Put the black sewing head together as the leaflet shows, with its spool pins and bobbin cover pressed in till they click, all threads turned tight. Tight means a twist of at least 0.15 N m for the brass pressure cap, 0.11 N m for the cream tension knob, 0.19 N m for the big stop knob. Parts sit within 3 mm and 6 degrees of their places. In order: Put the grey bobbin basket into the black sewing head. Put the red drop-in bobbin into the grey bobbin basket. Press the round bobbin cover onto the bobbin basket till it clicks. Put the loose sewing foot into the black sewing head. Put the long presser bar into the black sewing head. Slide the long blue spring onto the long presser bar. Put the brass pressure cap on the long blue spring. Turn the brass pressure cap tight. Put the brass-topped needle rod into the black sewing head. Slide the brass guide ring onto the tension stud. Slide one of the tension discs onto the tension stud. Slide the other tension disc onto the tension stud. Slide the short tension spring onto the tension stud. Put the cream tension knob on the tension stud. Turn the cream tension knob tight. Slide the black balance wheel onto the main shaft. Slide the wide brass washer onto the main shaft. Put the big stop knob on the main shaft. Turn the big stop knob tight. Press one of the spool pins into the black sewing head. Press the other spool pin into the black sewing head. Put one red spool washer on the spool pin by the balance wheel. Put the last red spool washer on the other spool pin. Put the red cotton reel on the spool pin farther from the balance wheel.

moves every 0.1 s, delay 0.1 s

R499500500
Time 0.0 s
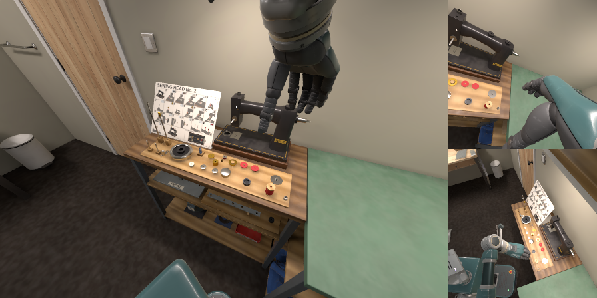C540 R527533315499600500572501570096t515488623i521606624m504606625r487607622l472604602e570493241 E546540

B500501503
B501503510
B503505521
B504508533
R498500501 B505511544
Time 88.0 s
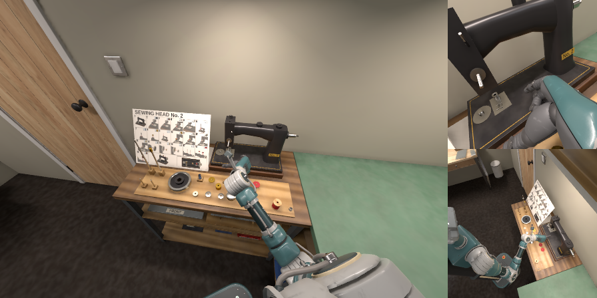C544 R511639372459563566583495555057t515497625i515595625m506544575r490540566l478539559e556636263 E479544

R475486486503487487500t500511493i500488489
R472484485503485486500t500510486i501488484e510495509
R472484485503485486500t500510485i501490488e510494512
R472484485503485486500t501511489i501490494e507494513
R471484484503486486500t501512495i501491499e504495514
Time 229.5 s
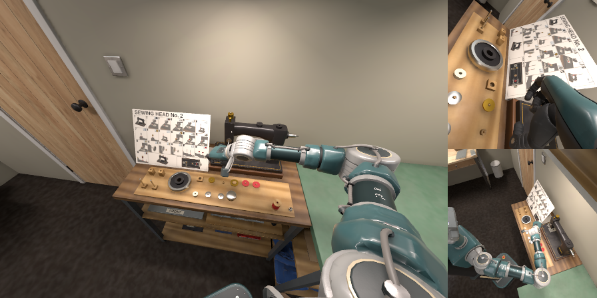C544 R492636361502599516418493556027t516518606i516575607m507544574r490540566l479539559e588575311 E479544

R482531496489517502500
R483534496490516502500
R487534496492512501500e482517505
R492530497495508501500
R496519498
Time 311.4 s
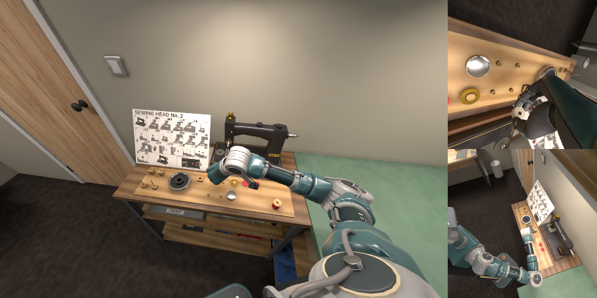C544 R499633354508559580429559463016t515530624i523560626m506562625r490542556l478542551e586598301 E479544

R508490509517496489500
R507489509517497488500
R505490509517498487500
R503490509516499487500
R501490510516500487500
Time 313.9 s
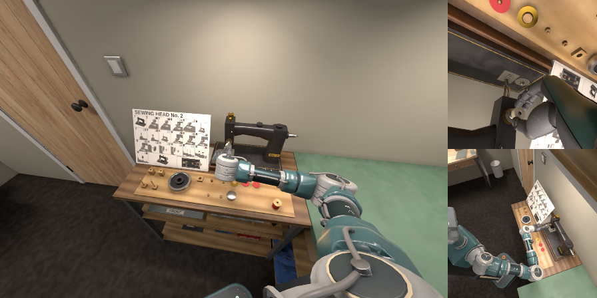C544 R505620378517497599467594509016t515530624i523560626m506561625r490542556l478542551e579598306 E479544

R499500500504500523500
R499500500506500535500
R499500500507500543500
R499499500507499548500
R499498500508498549500
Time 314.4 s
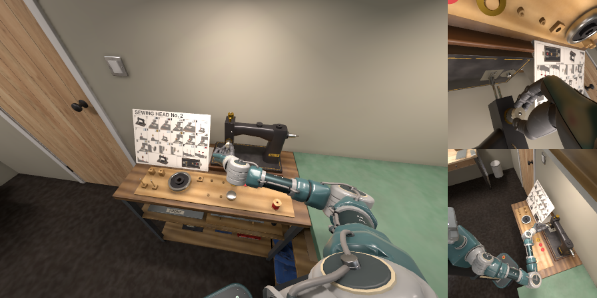C544 R505621379519499598419556517016t514529624i524558625m507561625r490543556l478542551e588602295 E479544

R498498500508498549500t503518494e499542451
R498497500508498547500
R499497500507498540500
R500498500506499531500
R501499500504500518500
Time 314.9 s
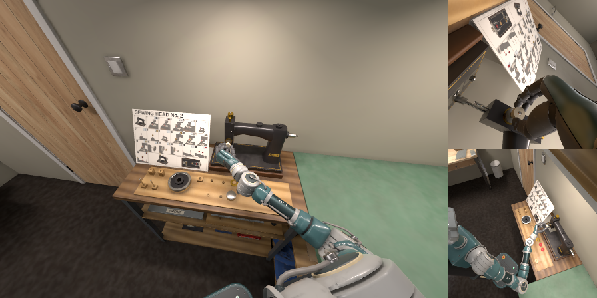C544 R504620379517501599403484517016t515529624i524559625m507561625r490543556l478542551e577627269 E479544

hold
hold
R500499500500500500500
R500499500
Rt503519495
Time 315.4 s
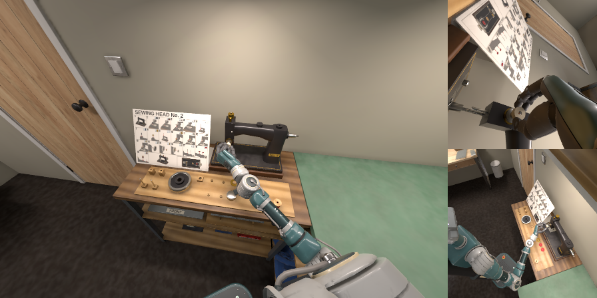C544 R505620379516501599404478516016t515529624i524559625m507561625r490543556l478542551e572631265 E479544

hold
hold
hold
hold
hold
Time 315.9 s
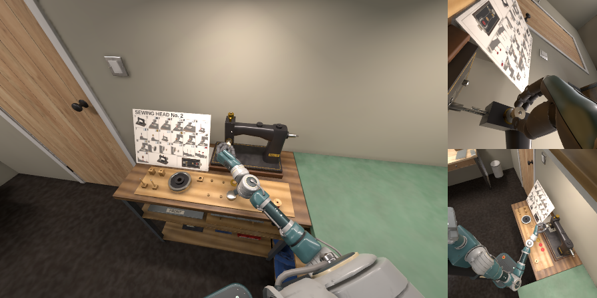C544 R505620379516501599404478516016t515530624i524559626m507562625r490543556l478542551e572631265 E479544

hold
hold
hold
hold
hold
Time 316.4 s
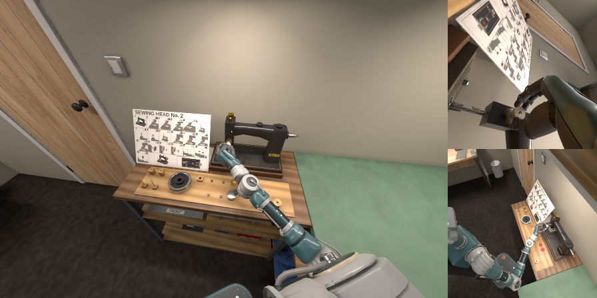C544 R505620379516501599404478516016t515530624i524559626m507562625r490543556l478542551e572631265 E479544

hold
hold
hold
Rt504518494
hold
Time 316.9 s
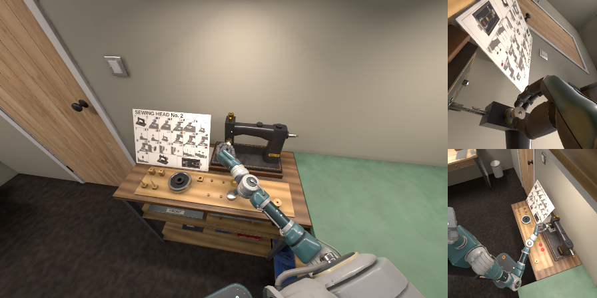C544 R505620379516501599404478516016t515530624i524559626m507562625r490543556l478542551e572631265 E479544

Rt503515496i498493498m499493498
R499499500501500503500t500506499i499497499m500497499
R499499500501500504500t499499500i500500499m500501500
R499498500499500495500t499499500i500501500e515490511
R499498500497500481500t500499500i500502500m500502500
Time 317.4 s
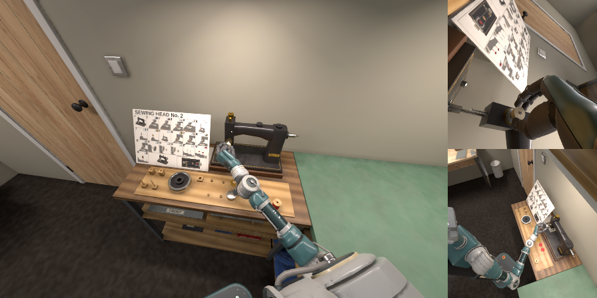C544 R505620379516501599404478516019t515527625i524560625m506563626r490543556l478542551e572631264 E479544

R500499499496500468500t500499500i500503500m500503500e559443558
R500501498494500459500t499497499i500506500m500505500r500500501l500500501
R500501498492500453500t499496499i500507500m500505500r500499504l501498503e527437560
R502500498491501449500r500497505l500499503
R500501497491501448500t500501500r500498506l501498505
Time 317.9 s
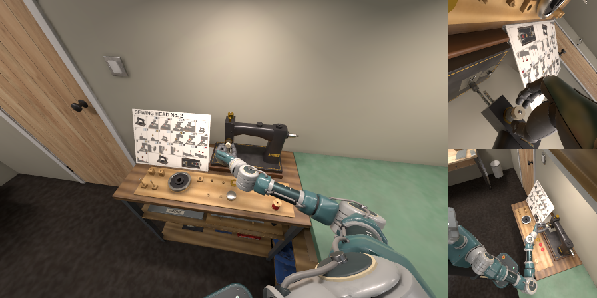C544 R505620379517499599414548515031t515523624i524568626m507569626r490541559l478540554e590602293 E479544

R500500497491500448500r500499503l500500503
R499500498491500448500r500500502l500500503
R499499499491501448500r500500502l500500502
R498499499491501448500
R498498499491501448500r500500502
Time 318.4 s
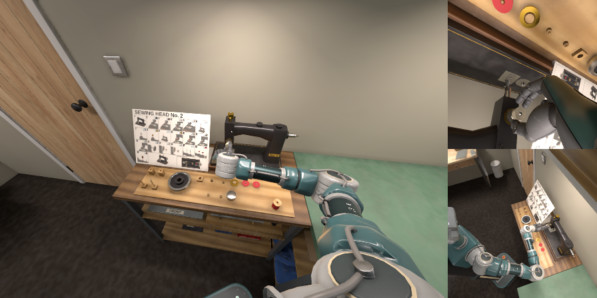C544 R505620378516500599487599502029t515525624i524569626m507569626r490540564l478540558e575595311 E479544

R498498498492501452500t500504500i500494500m500494500r500500502l501499501
R498499498494501460500
R499499499496500473500t500504500i500494500m500494500
R499499499498500488500t500504500i500494500m500494500
Rt500499500i500494500m500499500
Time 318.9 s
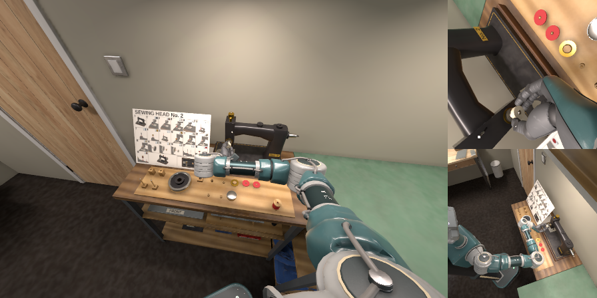C544 R506620378515500599545589493019t515529624i524562626m507563626r490540566l479539559e562592318 E479544

R499499499500501500500t500501500i499498499m500498499
R499499499501500506500t500509497i499496498m500495497r500501499l500500499
R499499499503500518500t501517495i498494497m499492496r500500497l501500497
R500499499506500532500t501515496
R500500498507500542500i499493498r500500497l501501497
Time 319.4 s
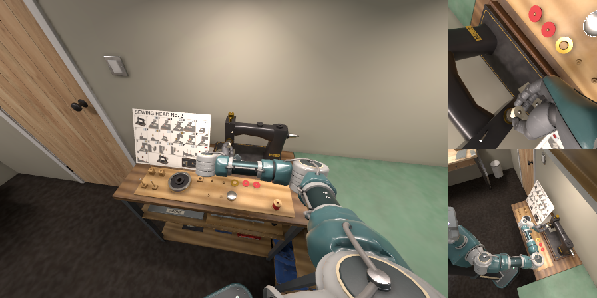C544 R505620378516500599523597496016t515530624i524561625m506562625r490540563l479539557e566594316 E479544

R500500498508500548500i499493498r500500497l501500497
R500500499508500551500t502515495m500492497r500500497l500500498
R500500499508499551500t503518494i498492497m500491496r500500497l500500498
R500500498508499551500t503520494i498491497m500490496r500501497l500501498
R500501498509499551500t503519494l500501498
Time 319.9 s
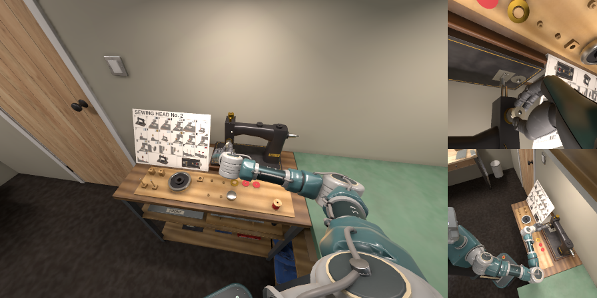C544 R505620379517501599440579510016t514530624i524561625m506562625r490540559l479540553e585597302 E479544

R499501499509499551500r500501498
R498500499509499551500i498490497l500501499
R497499499508499551500
R498499499508499547500t501510497i499495498m500495498
R498499499507499539500t499501500i500501500m500501500l500499501
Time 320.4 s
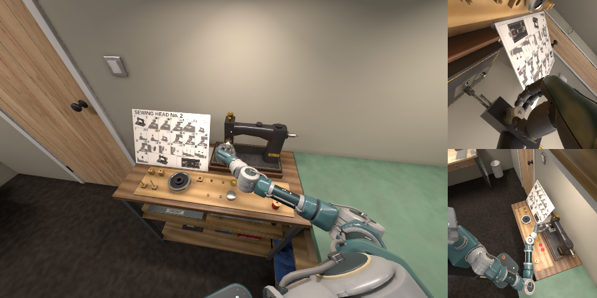C544 R504620379516501599401502516016t516529624i524560625m506560625r490541557l478541552e585617278 E479544

R500500499504500519500t499500500m500502500r500500501
R499500499500500494500t499500499i500502500m500503500e507493506
R499500500497501472500t500500499i500503500m500503500
R500500499494501458500t499499499i500503500m500503500
R502501498492501451500t499498500i500506500m500505500r500500502l501500502
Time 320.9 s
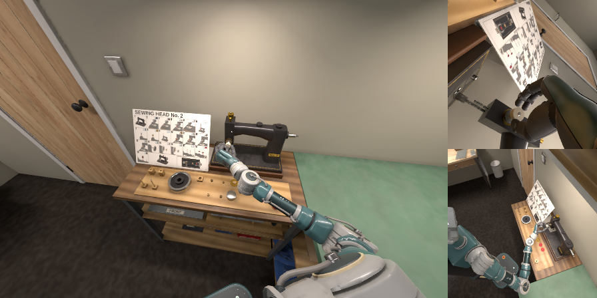C544 R504620379516499599403517516024t516525624i524564625m506565625r490541558l478540553e588611284 E479544

R502501498491501449500r500498503
R501501498491500448500r500499505l500500504
R500500498491500449500t500501500r500500504
R500499498491500449500t500501500r500501503l500500503
R499499499491501449500r500500502
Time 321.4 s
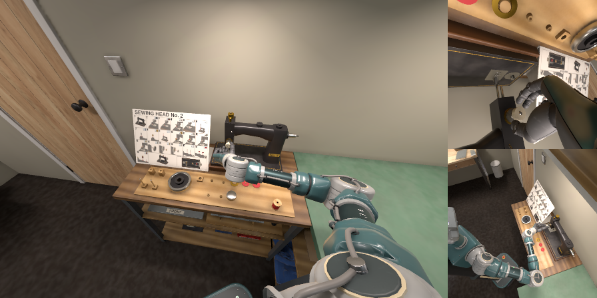C544 R506620379516500599454588508029t515525624i524569625m506569625r491540564l478540557e583595306 E479544

R498498499492501449500r500500502l500500502
R498499499492501449500
R498499498492500454500t500504500i500496500m500496500l501499501
R498499498493501462500
R499499498496501474500t500504500i500495500m500496500
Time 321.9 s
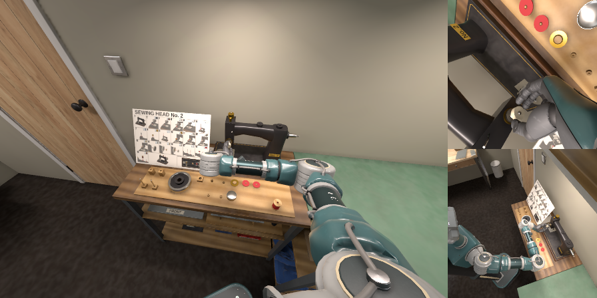C544 R505620378516501599534594494024t515527624i524566625m506566625r491540566l479539559e564592318 E479544

R499499499499501487500t500499500i500495500m500496500
Rt500498500i500495500m500496500
R499500499500500500500i499500500m500496500
R499499499501500507500t500501500i499499500m501500500
R499499499503500518500t501510498i499496498m500497498r499500499l500500499
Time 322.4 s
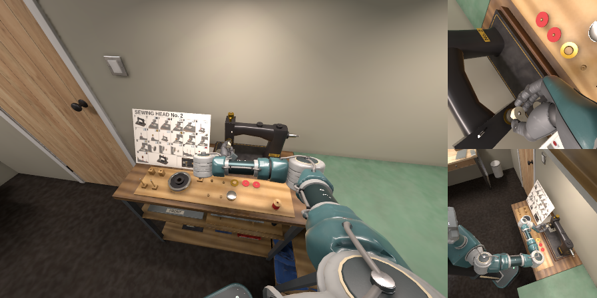C544 R505620378516500599542590493021t515526624i524563626m506562625r491540566l479539559e562592319 E479544

R500499499505500532500t501516496i499492497m500494497r500500497l500500497
R500500499507500542500t501516495i499491497m499493497r500500497
R500500498508500548500t502516495r500500497l501500497
R500500498508499551500t503518495i498491498m500492497r500500497l501501497
R500500498508499551500t503519494i498491497r500500497
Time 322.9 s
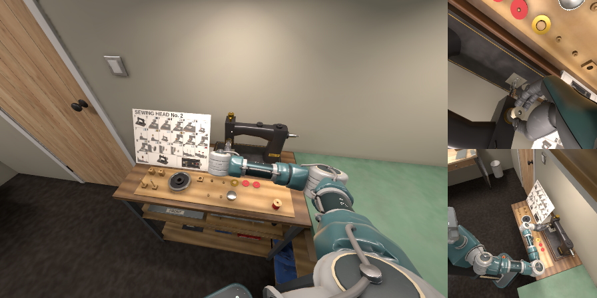C544 R505620379517500599472596504017t514529624i524561625m506561625r490540561l479539555e578595309 E479544

R500500498509499551500r500500497l500500498
R500501499509499551500r500501497l500500498
R499501499509499551500
R498500499508499551500
R497499499508499551500t504518494i499490497r499501499l500501499
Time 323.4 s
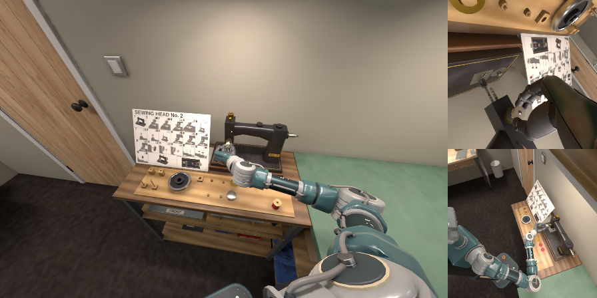C544 R505620379517501599408536515017t514529624i523561625m507561625r491541558l479540552e590603291 E479544

R498499499508499547500t502509498i499495499m500496499r500500499
R499499499507499539500t499500500i499500500m500501500r500499500l500500501
R500501499504500519500t498500500i500501500m500502500r500500501l500499501e465543458
R500501499500501494500t499500500i500502500m500503500
R499500499497501473500t500500499i500503500m500503500
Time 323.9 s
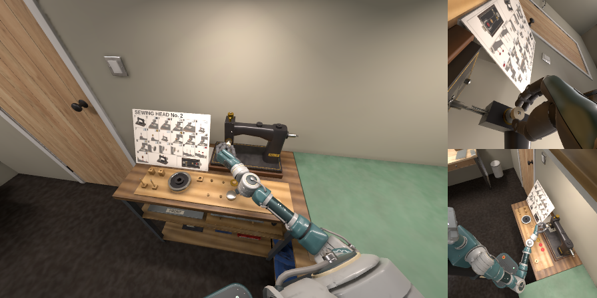C544 R505620379516501599402489516021t514526625i523562625m507562625r490541558l478540553e581623273 E479544

R501500500494501458500t500499499i500503500m500504500
R502502499492501451500t500498499i500503500
R502501498491501448500m500502500
R500500497491500449500t500500501i500503500m500503500r500500502l501500502
R500499497491500449500r500500504l501499503
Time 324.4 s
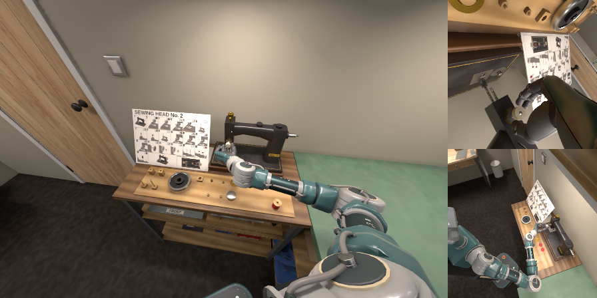C544 R505620379517499599426566513028t514524624i523566625m507567625r490541559l479539553e588597299 E479544

R500499498491500449500t501501501i500502500m500502501l500500505
R499499499491500449500r500500502
R498499499492500449500r500500502l500500503
R498499499492501449500r500500502
R498499498492501454500t500506500i500495500m500494500r500499503
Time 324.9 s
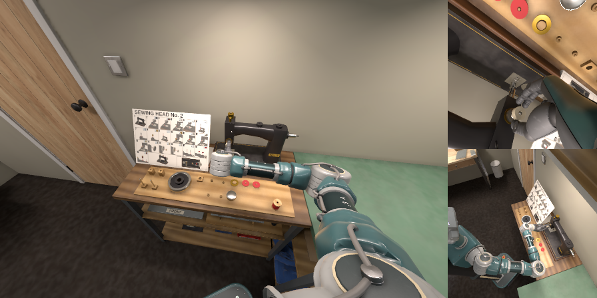C544 R506620378515500599506600499029t515525625i523568625m507569626r490541563l479539559e571592314 E479544

R498499498494501461500
R499499499496501474500t500506500i500495500m500494500
R499499499498501488500t500500499i500495500m500494500
Ri500495500m500499499
R499500499500500500500i500495500
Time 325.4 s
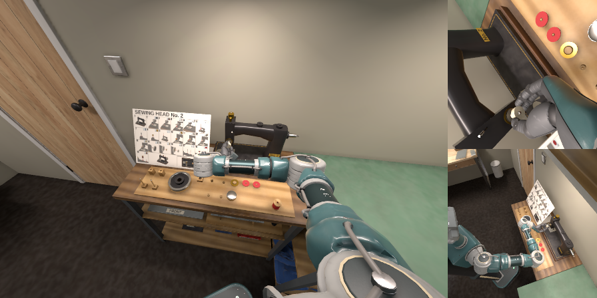C544 R506620378516501599544589492019t516528624i524561626m507562626r490540565l479539559e561591319 E479544

Rt500510498i500498499m499495498
R498499499502500506500t501516496i499496498m499492498r500500497l501501498
R499499499503500518500t501518496i499495498m499492498
R500500499505500531500t500515496i499494498m500492497r500500497l501500497
R500500499507500542500i499493498m500491497r500500497l500500498
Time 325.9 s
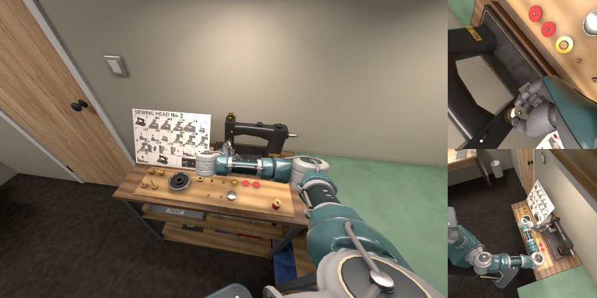C544 R505620378516501599523597496016t516530624i524561625m506562626r491540563l479540557e566592317 E479544

R500500499508500548500t500516495m500491496l500500498
R500500499508499551500t500518494i498492497m499490496r500500497l500500498
R500500499509499551500t501520494i498492497m499489496r500500497l500501498
R500500499509499551500t501521493m499489495l500501498
R499500499509499550500t502521493i499492497r499501498l500501498
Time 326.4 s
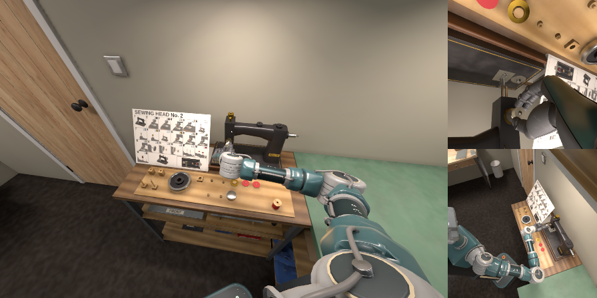C544 R505620379517500599440579510016t515530624i523560625m506562626r491540558l479540553e586596303 E479544

R499500499508499550500l500501498
R498499499508499551500
R497498499509499551500r500501499
R497498499508499547500t500511497i499496499m500494498
R498498499507499539500t499500500i499500500m500501500r500500501l500500501
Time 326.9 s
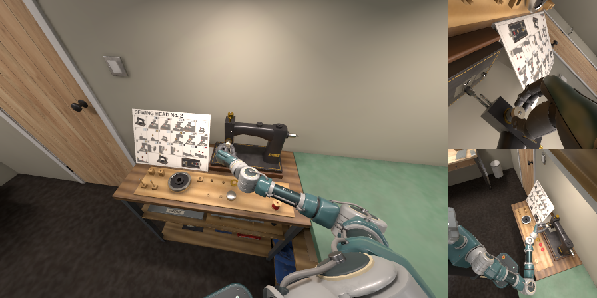C544 R504620379516501599401502516016t517530624i524560625m506561625r490541557l478541552e587615280 E479544

R499499499504500520500t499500500i500501500r500499501
R499500499500501494500t499500500i500502500m500502500
R499499500497501472500t500499500i500502500m500502500
R501500500494501458500t499499499i500503500m500503500
R502500499492501451500t498497499i500506500m500506500r500500502l500500502
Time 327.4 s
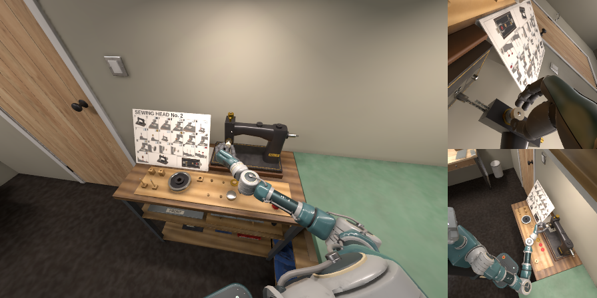C544 R504620379517499599403517516023t516526625i524563625m506564625r490540558l478541553e589609286 E479544

R502500498491501448500
R501500497491500448500t499499500i500504500r500501505l501498503
R499500498491500449500t500501500r500500504l500499503
R499499498491500449500r500499503
R499499499491501449500r500500502l500500502
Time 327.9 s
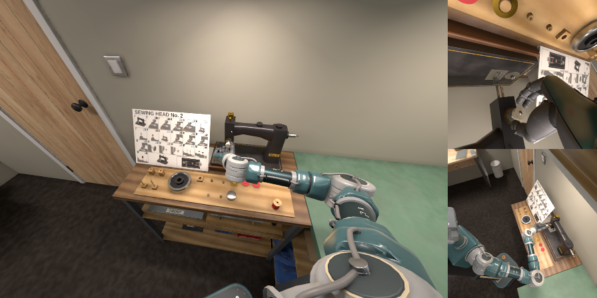C544 R505620379516499599454588508029t515525624i524569625m506569625r490540563l478540557e583593307 E479544

R499499499491501449500r500500502
R498499499491501450500r500500502l501500501
R498498498492500454500t500504500i500496500m500495500r500500502l501499502
R498499498494500461500
R499499498496501474500t500504500i500496500m500495500
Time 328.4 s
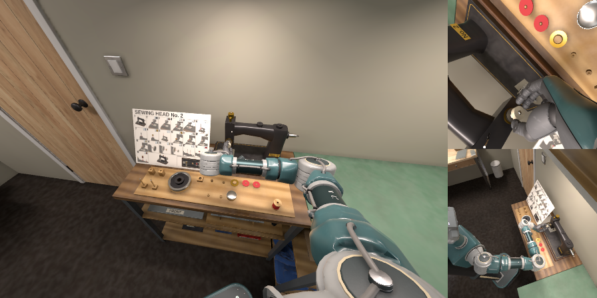C544 R505620378515501599535594494023t515527624i524566625m506566626r490540566l479539559e564590318 E479544

R499499499498501488500t500504500i500496500m500495500
Rt500499500i500496500m500495500
Rt499500500i499500500m500499499
R499500499502500506500t501509498i499498499m500497498r500500499l500500499
R499500499504500518500t502517495i499494498m500494497r500500497l500500497
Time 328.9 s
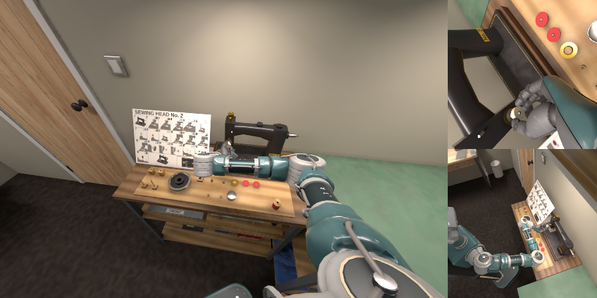C544 R505620378516500599542590493019t515529624i523563625m506562625r490540566l479539559e562590319 E479544

R500500499505500531500t501517495i499492498m500492497l501500497
R501500499506500542500i499491497r500500497
R501500499508500549500t502518494i499491497m500492497r500500497l501501498
R500500499509500551500r500500497l500500498
R500501499508499551500t503519494r500500497l500500498
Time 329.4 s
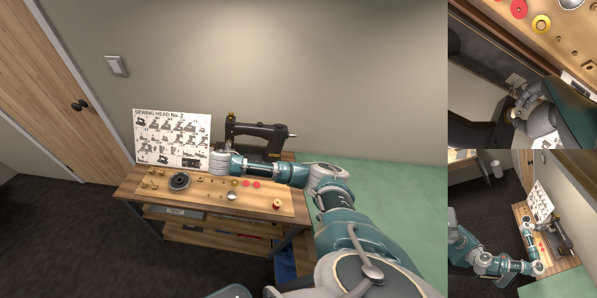C544 R505620379517500599472596505016t514530624i524562625m506561625r490540561l479540555e578593310 E479544

R500501499508499551500r500500497l500500498
R500501499508499551500
R500501499508499551500t504519494r500501498l500501498
R499500499509499551500
R498500499509499551500
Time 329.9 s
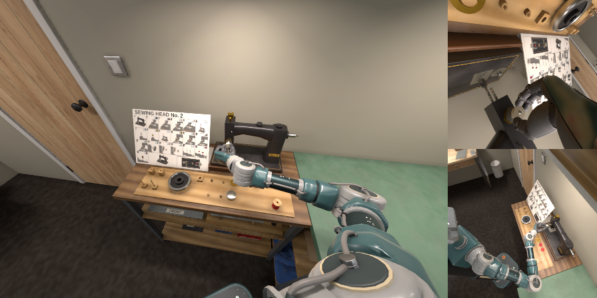C544 R505620379516500599408536515016t514530624i524562625m506561625r491540558l479540552e591602292 E479544

R498500499508499547500t502510498i499496499m500496499
R498499499506499539500t499500500i500499500m500501500r500499501l500500501
R499501499t499500500i500501500m500502500
R500501499500501495500t499500499i500502500m500502500
R499500500497501473500t501499499i500503500m500503500
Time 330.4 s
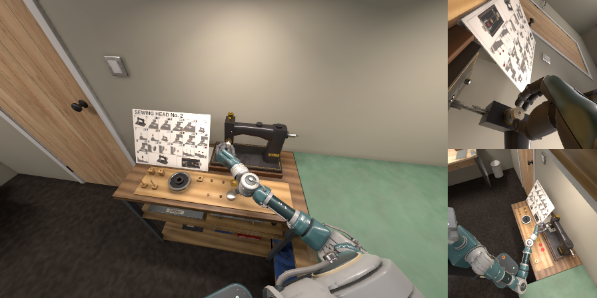C544 R505620379516501599402489516021t513527625i524563625m506562625r491539559l478540553e584620275 E479544

R501500500494501458500t501499499i500503500m500503500
R502501499492501451500t500498500i500503500m500504500
R502500497491500448500
R500500497491500448500i500502500m500503500r500500502l500500502
R499499498491500449500t501500500
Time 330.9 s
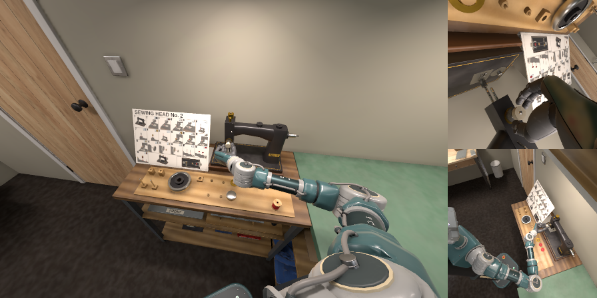C544 R505620379517499599426566513028t514524624i524567625m506567625r491539559l478540553e589595300 E479544

R499500499491500449500i500502500r499501504
R499499499491500449500m500501500l500500502
R499499498492501449500r500501503
R498498498492501449500r500500502l500500502
R498499499493501454500t500504500i500497500m500496500r500500503l501499503
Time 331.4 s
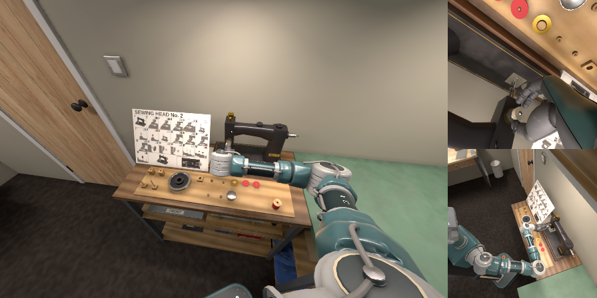C544 R506620378516500599507600499029t515525624i524569625m507569625r490540564l478540557e571591315 E479544

R498499499494501462500
R499499499496501474500t500504500i500497500m500496500
R499499498498501487500t500498500i500497500m500496500
Rt500498500i500497500m500496500
R499500499500500500500i500497500m500495500
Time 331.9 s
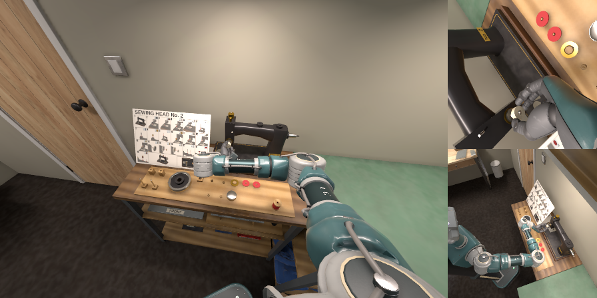C544 R506620378516500599545589492022t515526624i524564625m507563625r490540566l479539559e561589320 E479544

Ri500497500m499500500
Ri500496500m500501500
R499499499501500507500
R499499499503500518500t501504500i499500500m500498500
R500499498505500531500t501512498i499496499m500494498r500500498l500500499
R500499499507500542500t502518495i498492497m499490496r500500497l500500497
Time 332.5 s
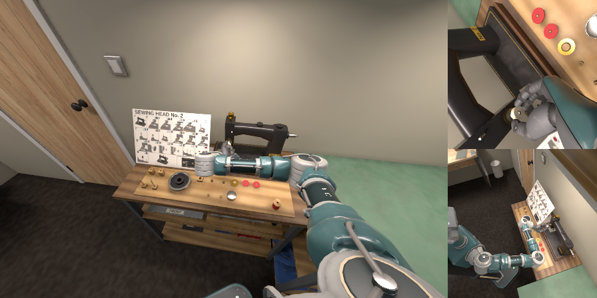C544 R505620379516500599530595495020t515527624i524561625m506562626r490540566l479539559e566591317 E479544

R500500499508500549500t501512497i499494498m500492497r500500497
R500500498508499551500t501514496i499494498m500492497r500500497l501501498
R500500498509499551500t501516495i499493497m500491496r500500497l501501498
R500500499509499551500t502518494i499492497m499490495r500500497l501501498
R500500499508499551500r500500497l500500498
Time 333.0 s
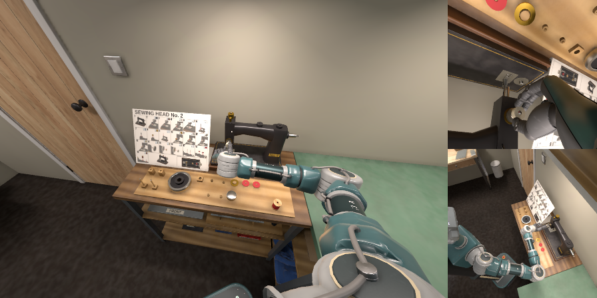C544 R505620379517500599447584509016t514529624i524560625m507562625r490540561l479540555e586594303 E479544

R499500498508499550500i498493498r500501497l500500498
R499500499508499550500l500500498
R498499499509499550500
R498499499508499546500t501510498i499496499m500494498
R498499499507500538500t499501500i500499500m500500501r500500501l500500501e468560446
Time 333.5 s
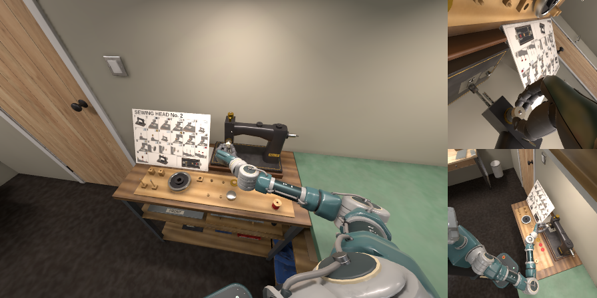C544 R505620379516501599402510516016t516530624i523560625m506561625r490541558l479541552e588612282 E479544

R499500499504500521500t499500500i501501500m500502500
R500500499500500497500t499500500i501502500m500502500
R500499499497500475500t500499500i500503500m500503500
R500500499495501461500t500499499i500503500m500503500
R501501499493501453500t499498499i500503500m500503500
